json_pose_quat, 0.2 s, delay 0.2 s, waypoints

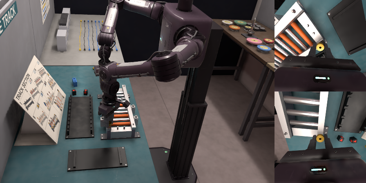R 439 -90 91, 0 0 -100, 98 18 0, 26. L 438 271 91, 0 0 -100, 64 76 0, 26. Base. Camera 533 1241 898, -19 -82 -53, -98 17 8
{"right": {"position": [0.439, -0.090, 0.091], "rotation": [0.002, 0.641, 0.768, 0.000], "gripper": 0.026}, "left": {"position": [0.438, 0.271, 0.091], "rotation": [0.000, 0.343, 0.939, 0.001], "gripper": 0.026}, "base": [0.000, 0.000, 0.000]}

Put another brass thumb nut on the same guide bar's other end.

{"right": {"position": [0.439, -0.089, 0.090], "rotation": [0.000, 0.922, 0.386, 0.002], "gripper": 0.018}, "left": {"position": [0.438, 0.271, 0.090], "rotation": [-0.002, 0.740, 0.673, 0.001], "gripper": 0.016}, "base": [0.000, 0.000, 0.001]}
